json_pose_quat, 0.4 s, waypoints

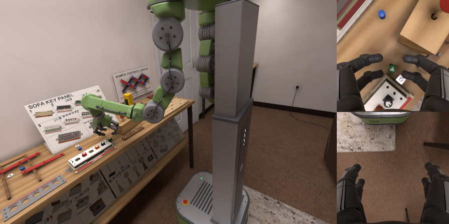R 66 -422 609, -1 0 -100, 100 -1 -1, 126, tips 18 -74 147, 18 74 147, -18 74 147, -18 -74 147. L 514 349 866, 24 -29 -93, -77 -63 0, 35, tips 18 25 130, 18 -26 131, -18 -27 131, -18 26 130. Base. Camera -267 708 1330, 59 -69 -43, -79 -61 -9
{"right": {"position": [0.066, -0.422, 0.609], "rotation": [0.001, -0.709, -0.705, 0.003], "gripper": 0.126, "thumb": [0.018, -0.074, 0.147], "index": [0.018, 0.074, 0.147], "middle": [-0.018, 0.074, 0.147], "ring": [-0.018, -0.074, 0.147]}, "left": {"position": [0.514, 0.349, 0.866], "rotation": [0.080, 0.887, -0.421, 0.172], "gripper": 0.035, "thumb": [0.018, 0.025, 0.130], "index": [0.018, -0.026, 0.131], "middle": [-0.018, -0.027, 0.131], "ring": [-0.018, 0.026, 0.130]}, "base": [0.000, 0.000, 0.000]}

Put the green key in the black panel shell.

{"right": {"rotation": [0.001, -0.709, -0.705, 0.002]}, "left": {"position": [0.514, 0.347, 0.834], "rotation": [0.085, 0.873, -0.449, 0.170], "gripper": 0.028, "thumb": [0.018, 0.023, 0.130], "index": [0.018, -0.021, 0.130], "middle": [-0.018, -0.021, 0.130], "ring": [-0.018, 0.022, 0.129]}}
